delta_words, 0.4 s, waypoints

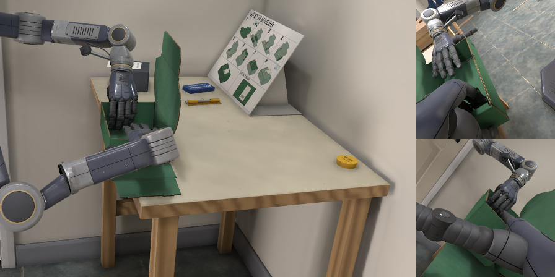R -124 591 1172, -9 89 44, -32 -45 84, 96, tips 122 1 32, 27 143 97, 4 153 102, -18 145 97, -46 121 87. L -215 563 1364, -11 99 0, -29 -3 96, 24, tips 15 -31 123, 21 -69 125, 4 -71 125, -13 -71 122, -28 -67 109. Base. Camera 1389, 4 40 92, 100 -9 0

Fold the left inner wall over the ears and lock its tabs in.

R down 3 tipleft 1t500499500i499500500m500500500r500500500l511507492 L up 4 away 3 tipnear 8 ccw 1 tipright 3 close 20t502483494i499514496m500504499r500503499l501502500 B500500500
